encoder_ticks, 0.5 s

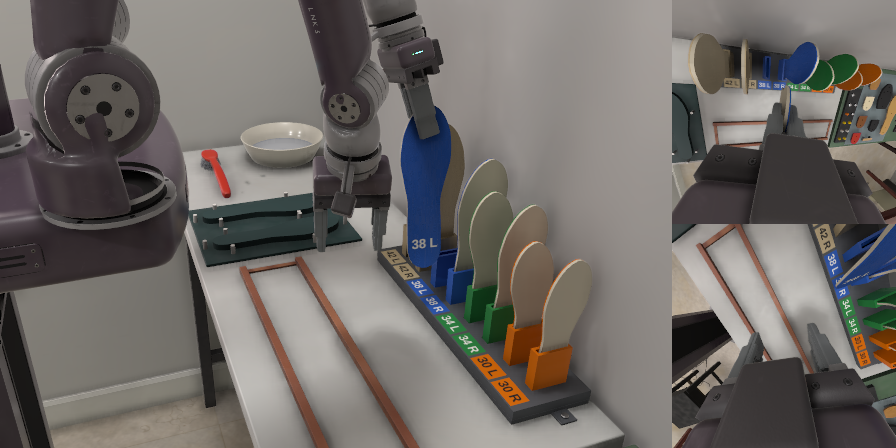R joints -8 5 53 104 52 17 -115, 355 -95 172, 7 24 -97, 96 -29 0, 65. L joints -23 38 -10 108 18 26 4, 495 -26 290, 23 -25 -94, -9 -97 23, 9. Torso joints 804. Base. Camera 69 -830 598, 30 84 -46, 94 -34 0
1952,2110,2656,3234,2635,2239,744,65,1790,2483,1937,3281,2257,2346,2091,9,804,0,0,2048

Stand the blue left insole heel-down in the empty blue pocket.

1872,2299,2256,3477,2058,2206,1376,65,1744,2617,1895,3045,1928,2526,2430,0,804,0,0,2048
